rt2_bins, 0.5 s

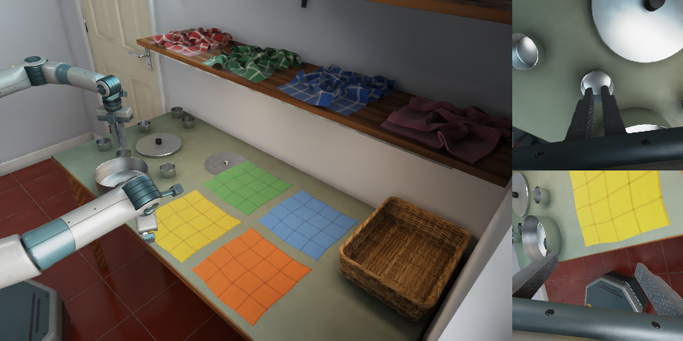R 696 -335 948, 2 61 -79, -5 -79 -61, 128. L 681 253 863, 0 0 -100, 88 -47 0, 13. Base. Camera 666 -1127 1647, 35 74 -58, 91 -40 4

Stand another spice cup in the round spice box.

0 128 128 128 128 128 128 0 127 129 103 128 128 128 228 128 128 128
